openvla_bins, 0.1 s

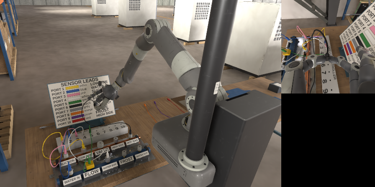R -283 83 1252, -72 69 11, -30 -45 84, 6, tips 0 -19 158, 30 95 177, 0 10 161, -30 95 176. Base. Camera 898, 3 -89 -45

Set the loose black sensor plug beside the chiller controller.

126 144 138 126 127 136 0 128 128 128 128 128 128 128 128 128 128 128 128 128 128 128
